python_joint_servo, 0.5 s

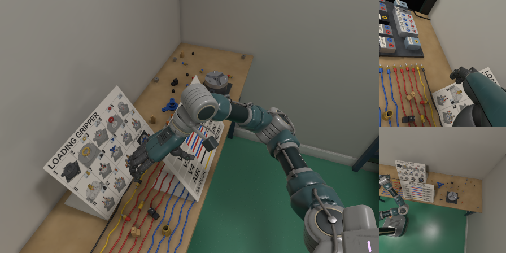R joints 73 66 -39 113 96 -89 2, 471 -218 304, 1 -1 -100, 73 68 0, 96, tips 15 -34 109, 21 127 110, 4 127 111, -13 128 107, -30 123 86. Torso joints 658. Base. Camera 278 117 884, 23 -64 -73, -94 -33 0
arm.servo_j([1.283, 1.150, -0.679, 1.968, 1.669, -1.546, 0.040])
arm.gripper.move(0.096)
arm.move_thumb(0.015, -0.034, 0.109)
arm.move_index(0.021, 0.127, 0.110)
arm.move_middle(0.004, 0.127, 0.111)
arm.move_ring(-0.013, 0.128, 0.107)
arm.move_little(-0.030, 0.123, 0.086)
torso.move(0.658)
base.move(0.000, 0.000, 0.000)

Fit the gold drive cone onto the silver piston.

arm.servo_j([1.282, 1.151, -0.679, 1.967, 1.669, -1.546, 0.039])
arm.move_thumb(0.015, -0.033, 0.110)
arm.move_index(0.021, 0.126, 0.110)
arm.move_middle(0.004, 0.128, 0.110)
base.move(-0.006, 0.021, 0.007)
